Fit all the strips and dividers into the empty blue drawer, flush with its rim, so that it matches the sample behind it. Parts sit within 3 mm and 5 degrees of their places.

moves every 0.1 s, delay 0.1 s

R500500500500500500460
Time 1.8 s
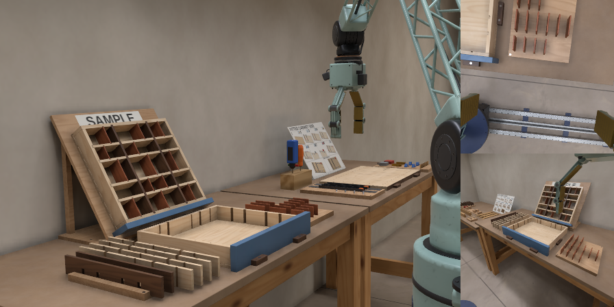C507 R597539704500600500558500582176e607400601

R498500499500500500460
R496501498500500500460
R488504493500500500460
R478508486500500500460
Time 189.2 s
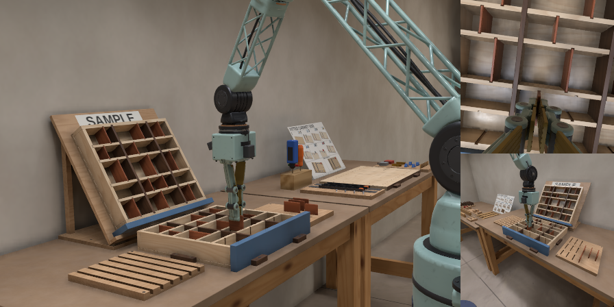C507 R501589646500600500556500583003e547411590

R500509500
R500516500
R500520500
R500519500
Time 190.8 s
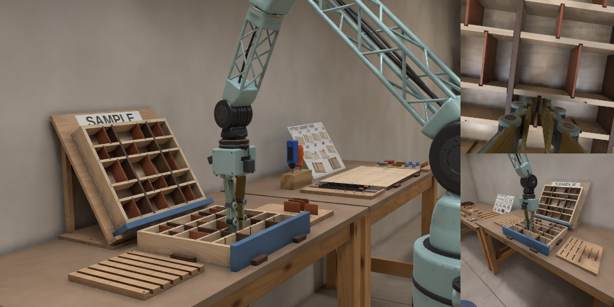C507 R501600646500600500556500583016e543418595

R500494500
R500487500
R500479500
R502477503
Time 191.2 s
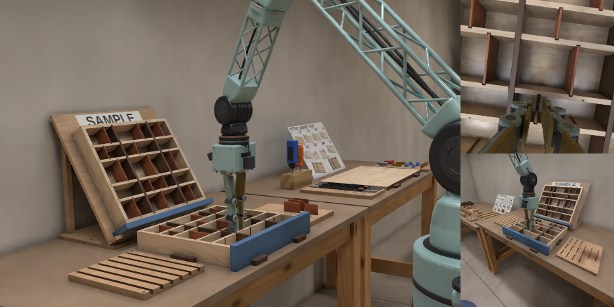C507 R501596646500600500556500583016e544416594

R507484507
R514492517
R523498527
R530500535
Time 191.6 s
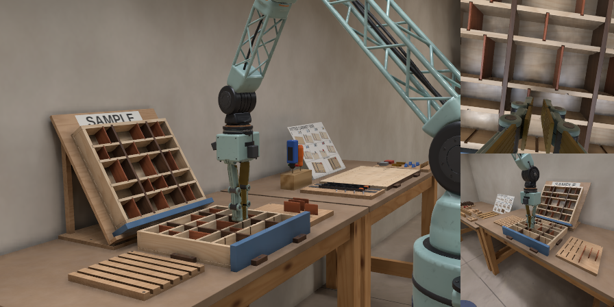C507 R506590651500600500556500583016e549412593

R535501540
R537500542
R538500542
R538500543
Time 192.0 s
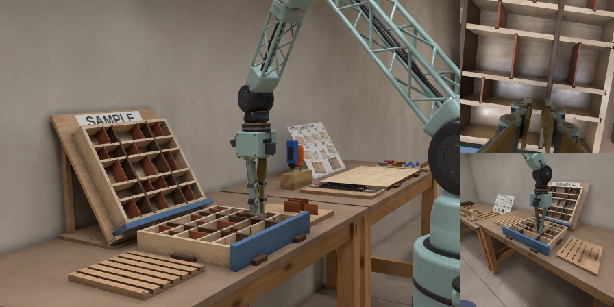C507 R520590668500600499556501583016e558415603

R538500542
R537500543
R537500543
R537501543
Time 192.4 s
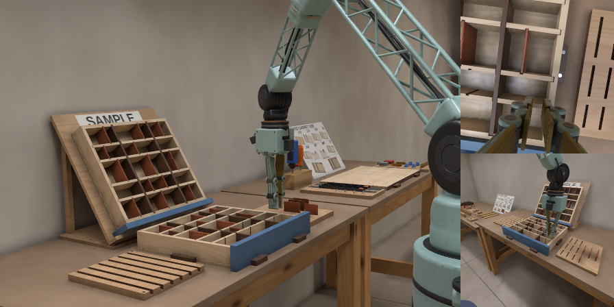C507 R536590687499600498556502583016e568419613

R538501542
R537500542
R537501543
R537501542
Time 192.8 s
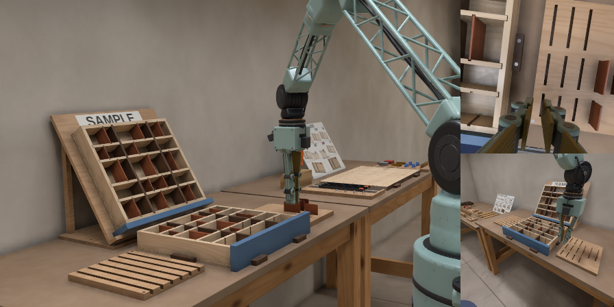C507 R552590706500600498556502583016e578425623

R536503540
R530505535
R524507528
R516506519
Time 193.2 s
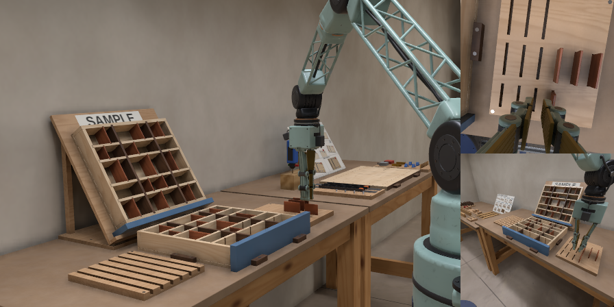C507 R566591722500600498556502583016e587433632

R508504510
R502502504
hold
R500499500
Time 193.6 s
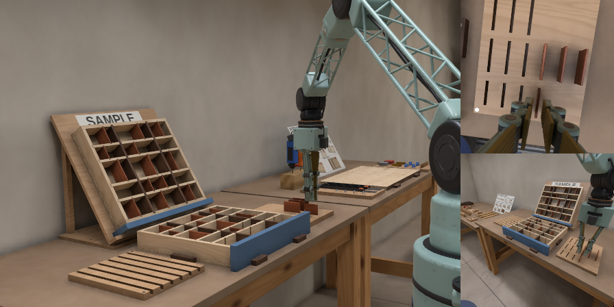C507 R569593726500600499556501583016e589437635

hold
hold
R500507500
R500513500
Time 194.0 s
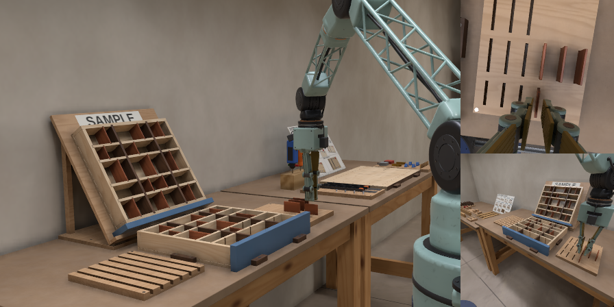C507 R569593726500600500556500583016e589436635

R500519500
R500519499
R500514499
R500508500
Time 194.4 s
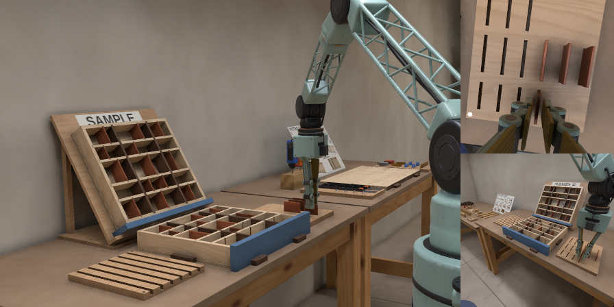C507 R569600726500600499556500583016e588440637

hold
hold
hold
R500500500500500500484
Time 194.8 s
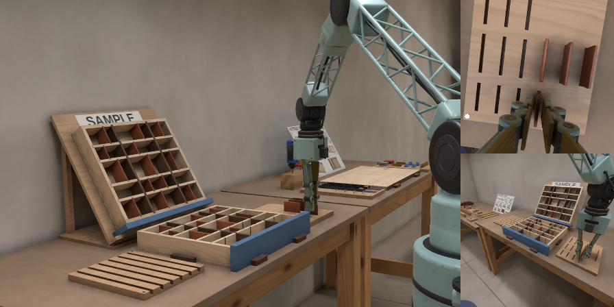C507 R569601726500600500556500583016e588441638

R500500500
hold
hold
hold
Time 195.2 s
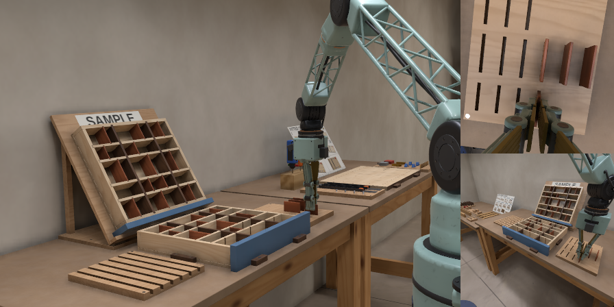C507 R569601726500600500556500583004e588441638

hold
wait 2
R500497500
R500492500
R500481500
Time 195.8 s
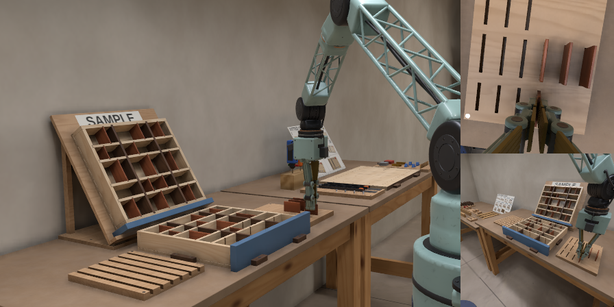C507 R569601726500600500556500583003e588441638

R500472500
R500467499
R498469498
R492478492
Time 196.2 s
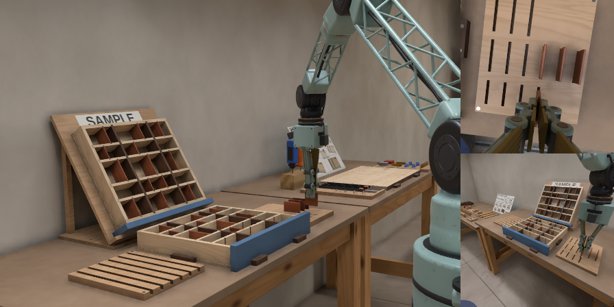C507 R569589726500600501556499583003e589435634

R485488485
R477496475
R470499467
R465500463
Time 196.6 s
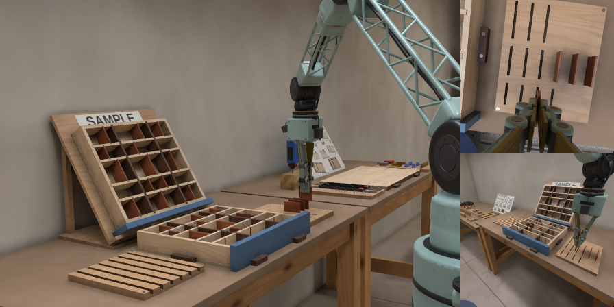C507 R562584718500600500556499583003e586428628

R464499461
R464499461
R465500461498500501500
R464500461
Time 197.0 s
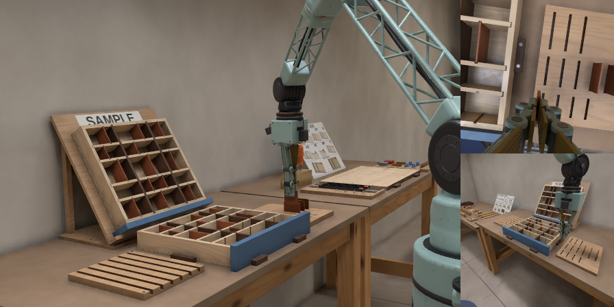C507 R547584701501600501556498583003e577421618

R464500461
R464500461
R464500462
R464499461
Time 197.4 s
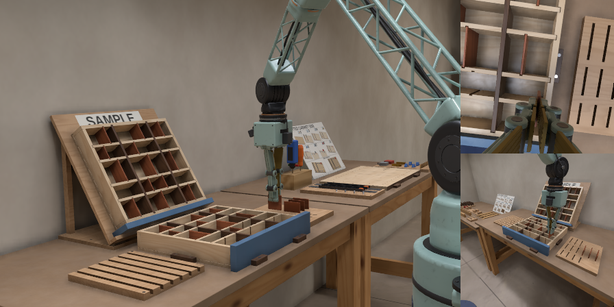C507 R532584683501600501556499583003e568416609

R465500462
R467500465
R471500468
R477501476
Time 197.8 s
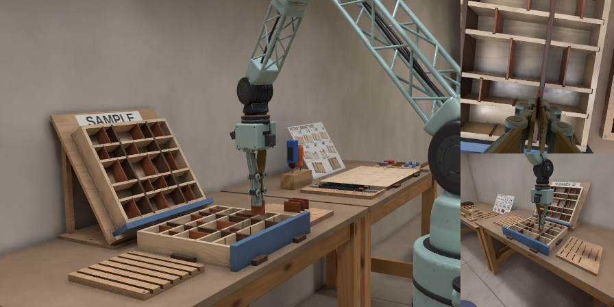C507 R517584667501600501556499583003e559412600

R484503483
R491504491
R496505496
R499506499
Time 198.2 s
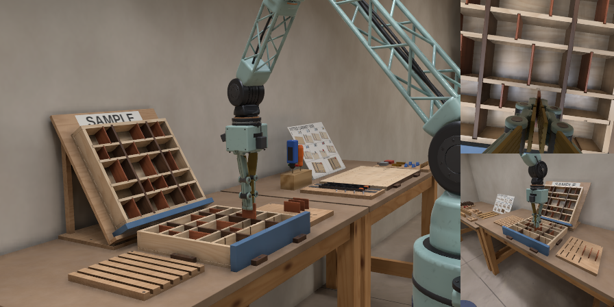C507 R511585661501600500556500583003e555411596

R500506500
R500506500
R500506500
R500506500
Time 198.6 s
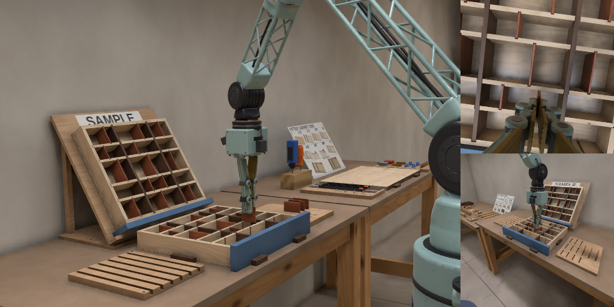C507 R511588660500600499556500583003e554413598

R500505500
hold
hold
hold
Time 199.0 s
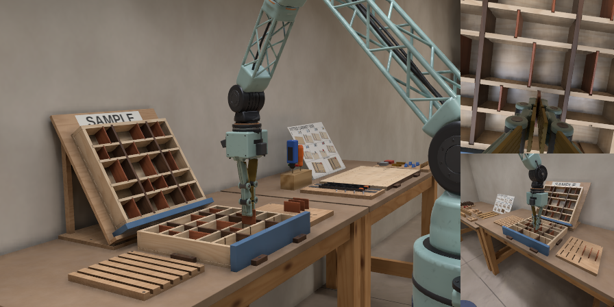C507 R511589660500600500556500583003e554414599

R500504500
R500510500
R500518501
R500522500
R500521500
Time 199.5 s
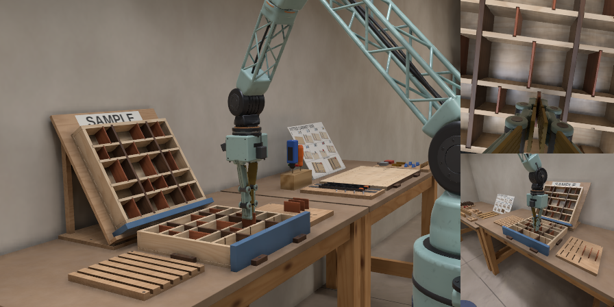C507 R511593660500600499556500583003e552416601

R500516500
R500510500
R500506500
hold
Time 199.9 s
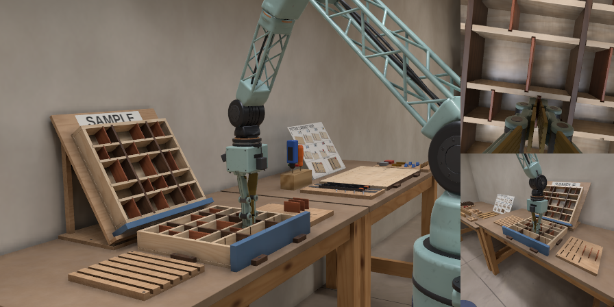C507 R511601661500600499556500583003e550420604

hold
R500502500500500500510
hold
hold
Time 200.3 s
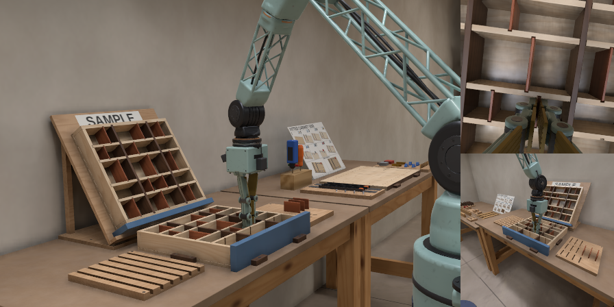C507 R511601660500600500556500583003e550420604

hold
R500497500
R500493500
R500485500
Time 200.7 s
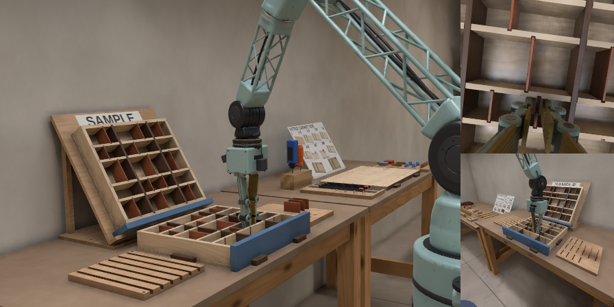C507 R511601661500600500556500583016e550420604

R500476500
R502475503
R505482508
R510491518
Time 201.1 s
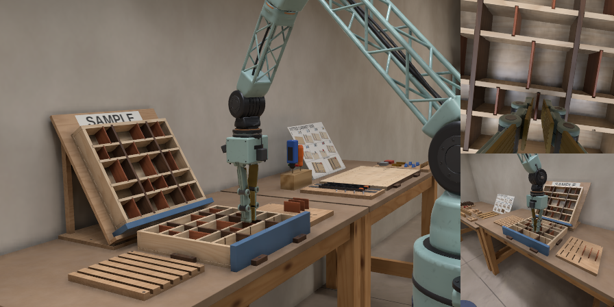C507 R512592661500600500556500583016e553415600

R516498529
R521500538
R524501543
R526500546
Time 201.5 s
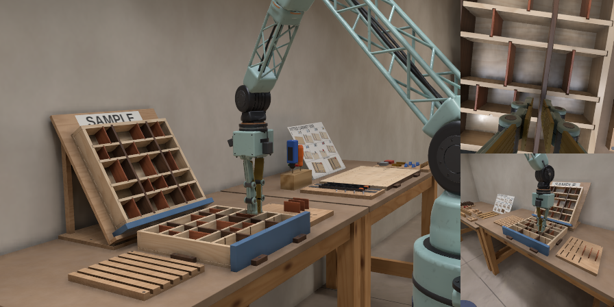C507 R518590672500600499556501583016e558417605

R527500546
R527501547
R527500547
R526501547
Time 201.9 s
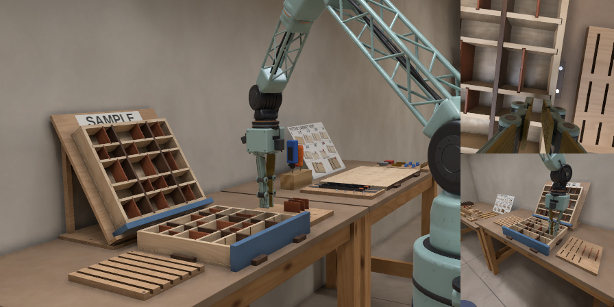C507 R529590692500600498556502583016e565424616

R526501546
R526501546
R526500546
R526501546
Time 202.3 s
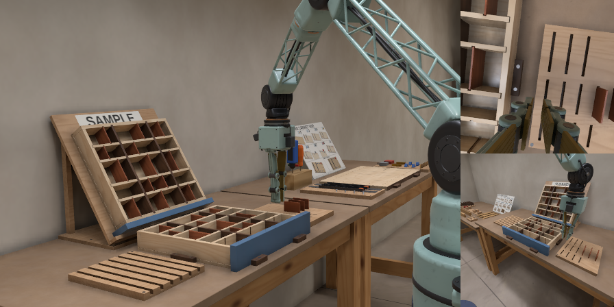C507 R539590712500600498556502583016e572433627

R525504544
R522506539
R517507530
R511506520
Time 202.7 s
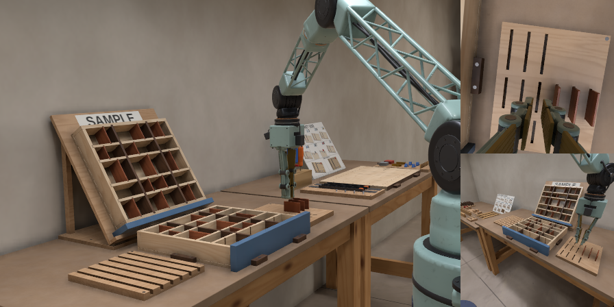C507 R550591731500600498556502583016e578444637

R506504511
R503502505
R500500501
hold
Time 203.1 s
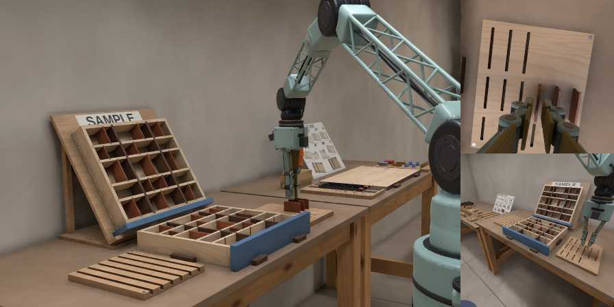C507 R553593737500600499556501583016e580448640

hold
hold
R500507500
R500513500
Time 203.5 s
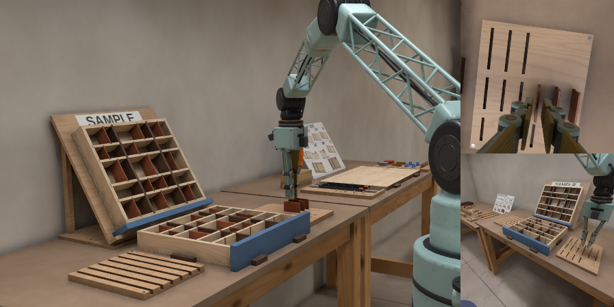C507 R553593737500600500556500583016e580447640

R500519500500501500500
R500518500
R500513500
R500508500
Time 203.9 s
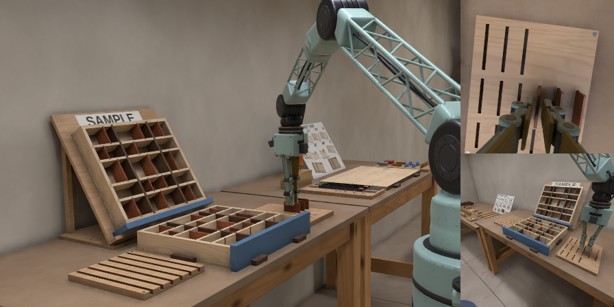C507 R553599737500600499557500582016e579451642

hold
hold
hold
R500500500500500500484
hold
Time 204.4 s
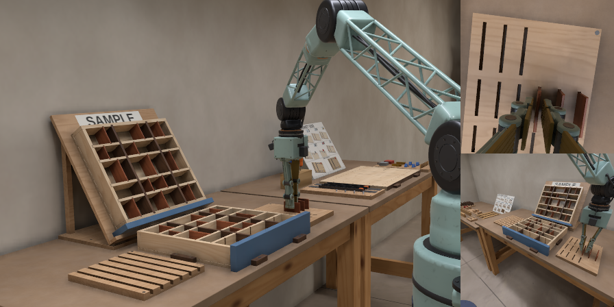C507 R553601737500600500557500582016e579452642

hold
hold
hold
hold
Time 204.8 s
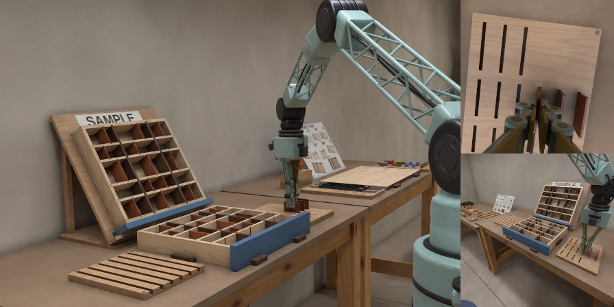C507 R553601737500600500557500582004e579452643

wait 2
R500497500
R500492500
R500481500
R500472500
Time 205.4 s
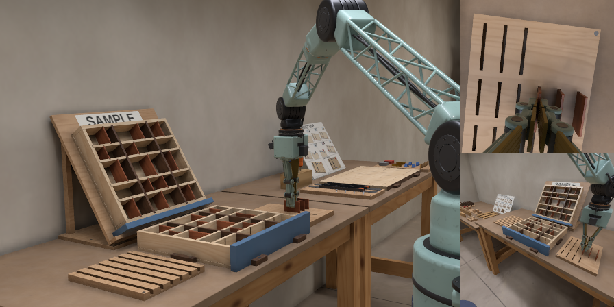C507 R553600737500600500557500582003e579451642

R500466499
R499468497
R495479490
R491489481
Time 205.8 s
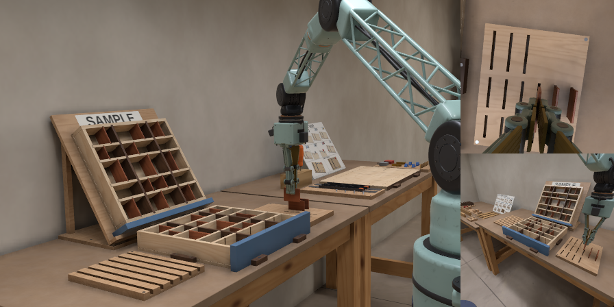C507 R553587737500600500557500582003e580444638

R486497470
R482497460
R478498454
R477499452
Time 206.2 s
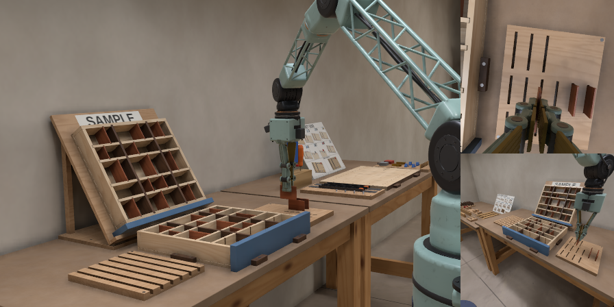C507 R547584724500600501557500582003e577434630

R478500452498499500500
R478500452498499500500
R478500453
R478499453
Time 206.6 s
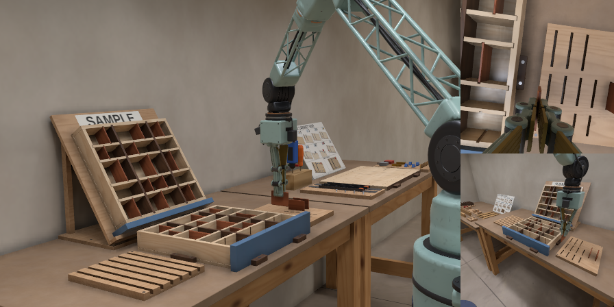C507 R538584703500600502556499583003e572423618

R478500453
R478499452
R478500452
R478500452
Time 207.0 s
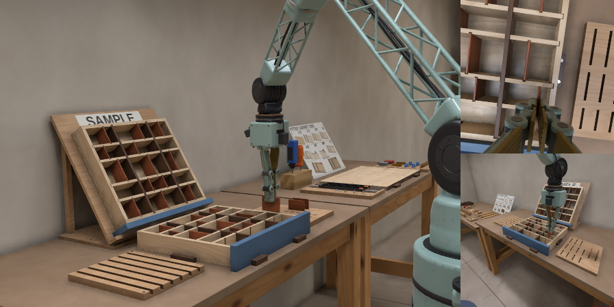C507 R529584683500600502556498583003e566415607

R477500452
R478499452
R478500453
R478500453
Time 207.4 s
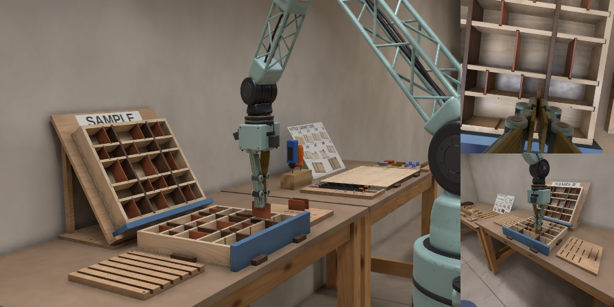C507 R520584662500600502556498583003e560409596

R477500453
R477499452
R477500453
R478500453
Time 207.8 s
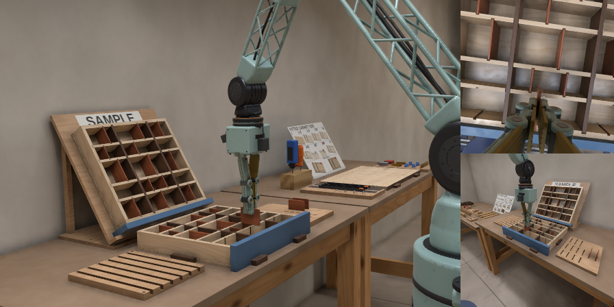C507 R511584641501600502556498583003e554404585

R479500457
R482500461
R486502470
R490502479
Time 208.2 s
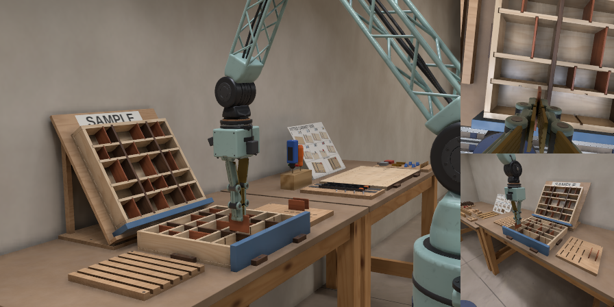C507 R503584622501600502556498583003e548401574

R493504489
R496505495
R499506499
R500506500
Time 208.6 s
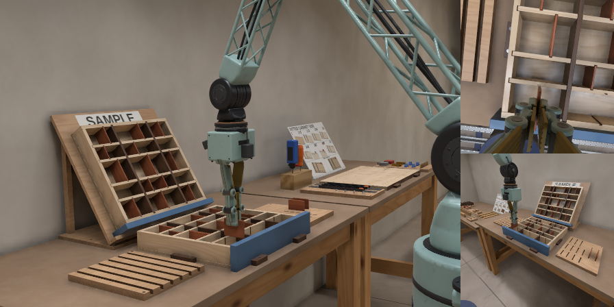C507 R500586616501600500556499583003e546401572

R500506501
R500506500
R500505500
R500505500
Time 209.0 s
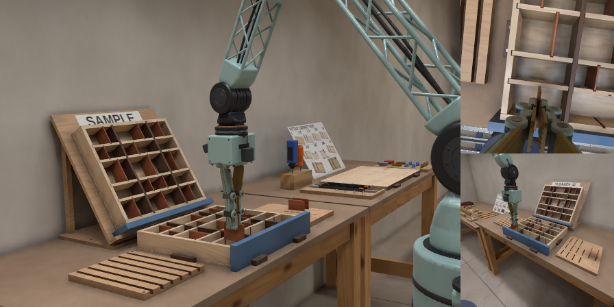C507 R500588616500600500556500583003e544403574

hold
hold
R500500500
hold
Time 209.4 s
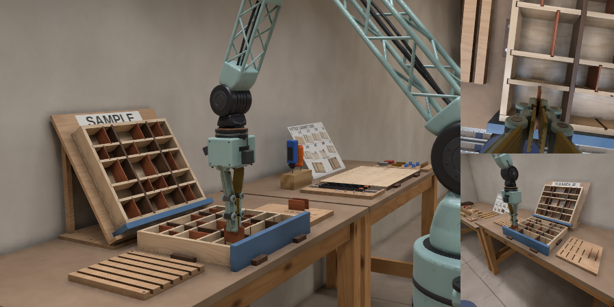C507 R500589616500600500556500583003e544403574

hold
hold
R500504500
R500508500500499500500
R500515500
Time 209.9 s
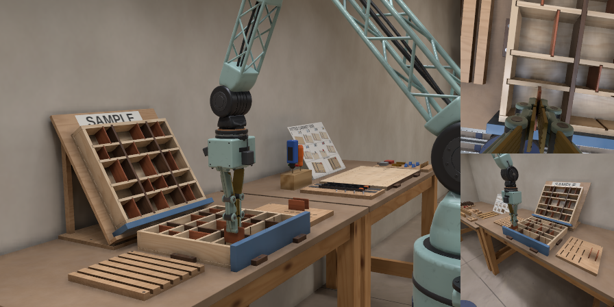C507 R500591616500600500556500583003e543404575

R500519500
R500519500
R500515499
R500509499
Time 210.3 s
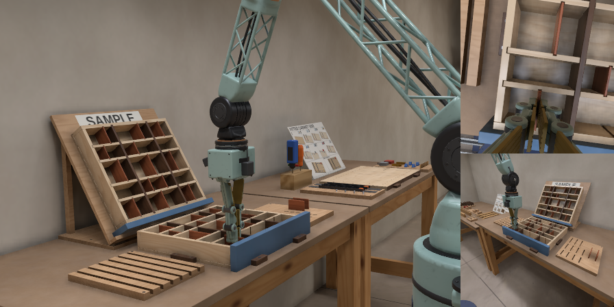C507 R500598616500600500555500583003e539408578

R500505500
hold
R500502500
hold
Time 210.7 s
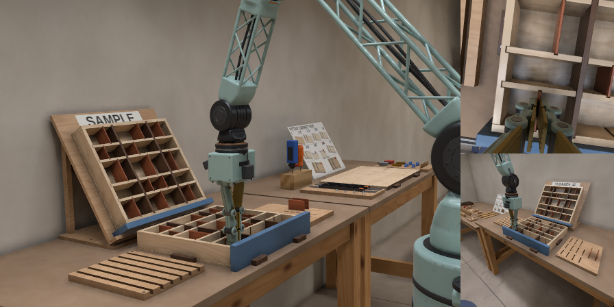C507 R500599616500600500555500583003e538410579

hold
R500502500500500501510
hold
hold
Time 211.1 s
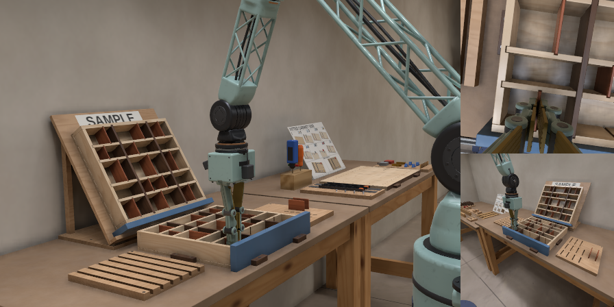C507 R500599616500600499555500583003e538410580

hold
hold
hold
R500498500
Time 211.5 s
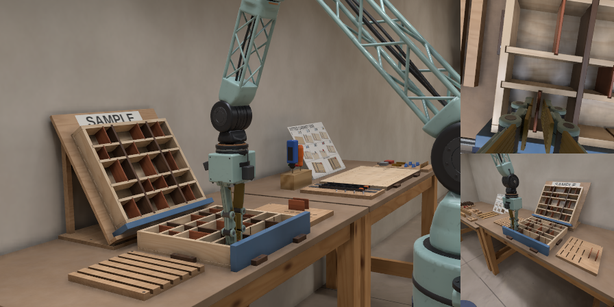C507 R500600616500600499555501583016e538410580

R500494500
R500487500
R500479500
R502478503
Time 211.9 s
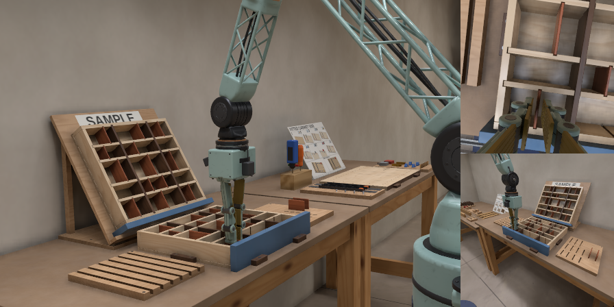C507 R500596616500600500555500583016e540408578

R504484509
R509492520
R515498532
R520500542
